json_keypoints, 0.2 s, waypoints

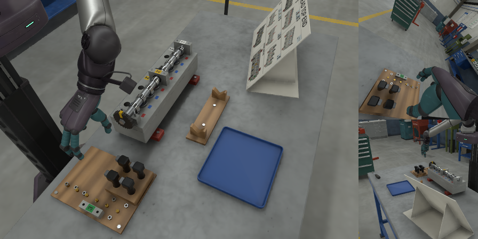R 498 -106 1055, 0 0 -100, -23 -97 0, 77, tips 15 1 124, 24 93 125, 6 93 125, -10 40 66, -21 39 59. Base. Camera 878 -331 1568, -33 56 -76, 89 45 -5
{"arm": {"points": [497.8, -105.9, 1175.1, 508.6, -58.4, 1055.2, 486.6, -152.8, 1055.0], "thumb": [15.1, 0.9, 124.4], "index": [23.8, 92.6, 125.3], "middle": [5.9, 93.1, 125.2], "ring": [-9.9, 40.2, 66.2], "little": [-21.2, 39.1, 59.4]}, "base": [0.0, 0.0, 0.000]}

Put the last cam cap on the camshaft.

{"arm": {"points": [500.2, -130.4, 1166.6, 520.5, -86.2, 1046.7, 479.3, -174.1, 1046.6], "thumb": [15.3, 0.3, 124.5], "index": [23.8, 92.4, 125.4], "middle": [5.9, 93.3, 125.2], "ring": [-9.9, 40.2, 66.3], "little": [-20.9, 39.1, 59.4]}, "base": [0.2, 0.0, 0.000]}
